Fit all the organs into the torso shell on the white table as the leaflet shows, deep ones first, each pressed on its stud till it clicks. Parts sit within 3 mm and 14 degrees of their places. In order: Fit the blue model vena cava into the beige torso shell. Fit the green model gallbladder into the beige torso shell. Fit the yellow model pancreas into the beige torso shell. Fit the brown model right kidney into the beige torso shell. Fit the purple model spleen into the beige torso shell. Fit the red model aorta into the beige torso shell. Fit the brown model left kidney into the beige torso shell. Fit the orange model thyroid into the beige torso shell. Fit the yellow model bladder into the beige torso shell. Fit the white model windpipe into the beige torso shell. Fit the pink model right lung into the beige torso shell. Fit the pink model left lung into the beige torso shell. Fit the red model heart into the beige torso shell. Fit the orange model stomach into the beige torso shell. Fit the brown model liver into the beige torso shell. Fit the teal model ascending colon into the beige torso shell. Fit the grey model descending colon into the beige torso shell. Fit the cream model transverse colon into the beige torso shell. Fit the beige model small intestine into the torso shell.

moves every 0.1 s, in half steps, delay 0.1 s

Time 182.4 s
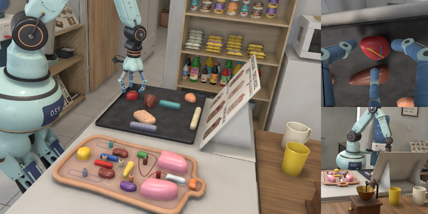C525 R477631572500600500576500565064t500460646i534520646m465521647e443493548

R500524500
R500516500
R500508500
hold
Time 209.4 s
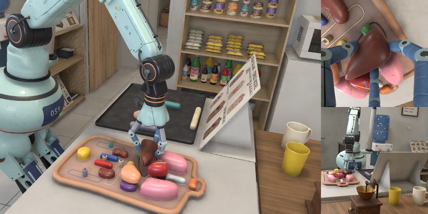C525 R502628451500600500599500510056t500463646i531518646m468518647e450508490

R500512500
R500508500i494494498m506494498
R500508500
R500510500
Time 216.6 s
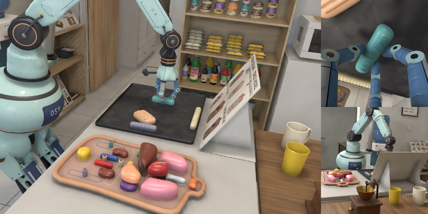C525 R511623537501600500531500595027t500475647i516512645m484512645e451497530

R435478386m503495499
R436496384
R436502384499502502500
R434500383
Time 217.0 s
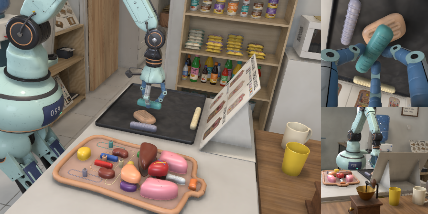C525 R496621512501600500531499595027t500475647i516512645m484512645e443490519

R434500383
R434502383
R438504385
R439506390500502500500
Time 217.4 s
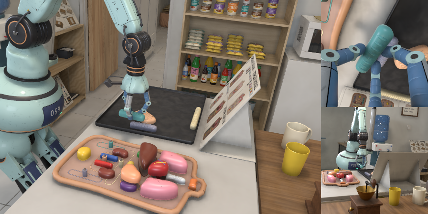C525 R482621486501600500531500595027t500475647i516512645m484512645e437488508

R444512399
R456516419
R470514444
R482508469
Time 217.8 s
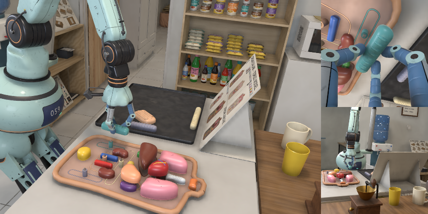C525 R473624470501600501532499595027t500475647i515512645m484512645e435489501

R493502487
hold
hold
R501510498499496502500
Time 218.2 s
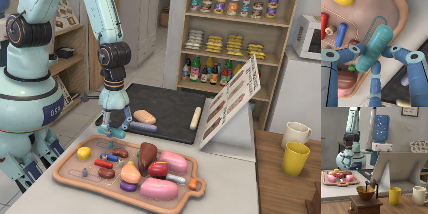C525 R471624467500600500532499595027t500475647i515512645m484512645e434490499

R499518497499494502500
R499520497500496500500
R500520500
R500518500
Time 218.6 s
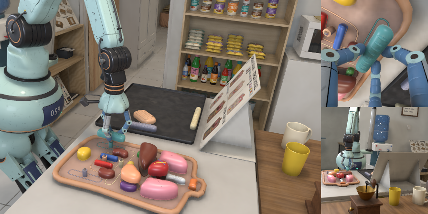C525 R471629466500600500529500596027t500475647i515512645m484512645e437492497

R500516500
R500514500
R500510500
R500508500
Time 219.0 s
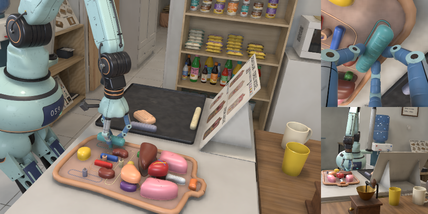C525 R471631466500600500529500596027t500475647i515512645m484512645e438494496

R500508500
hold
hold
R500506500t500504499i498497499m501497499
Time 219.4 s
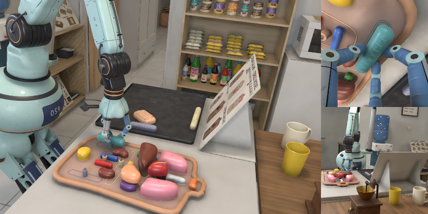C525 R471632466500600500529500596027t500475646i515512645m484512645e438494496

R499504497t500500501i500499500m500499500
R500492500t500498500i502501500m498501500
R502476501500502500500t500496500i504501500m496501500
R504458505500512500500i503501500m497501500
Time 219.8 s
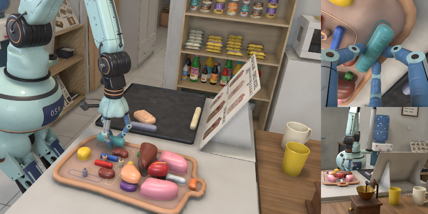C525 R471630466500600500530500596030t500473647i516514645m484514645e438494496

R506452510500524500500i503501500m496502500
R513470518500544500500i505501501m495501501
R519490525500564500500i506501501m495501501
R523500530502576501500m496500501
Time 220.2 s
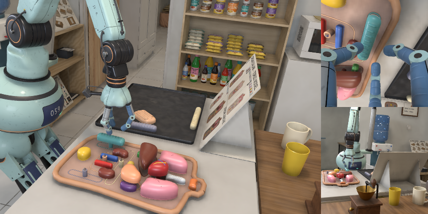C525 R473623469500600500553500585038t500471647i521514645m478515646e434489500

R526500532502584501500i503500501m497500501
R526500532499586502500i502500501
R526500533499588502500
R526500533500588500500
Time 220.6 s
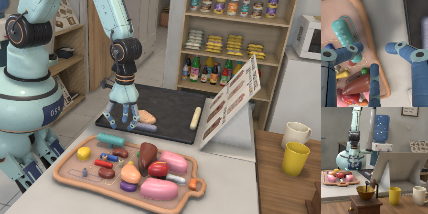C525 R479623476500600500593500536042t500471647i525515646m475515647e436489503

R526500532500588500500
R526502533500588500500
R526502533500588500500
R526504533500588500500
